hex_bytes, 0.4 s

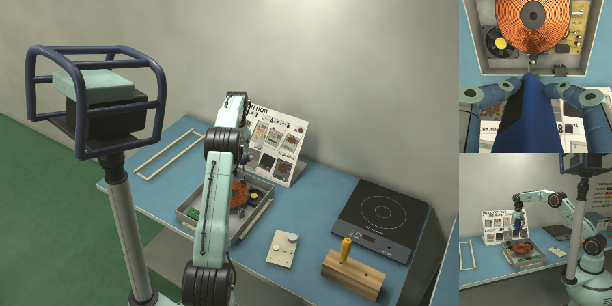R -2 1002 1188, 2 100 0, -44 0 90, 39, tips 0 -28 146, 14 12 144, -32 16 147. Base. Camera 1201, -3 64 77, 100 4 0

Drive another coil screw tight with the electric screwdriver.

9728097237EC813932D54800800800800800800800800800800800800
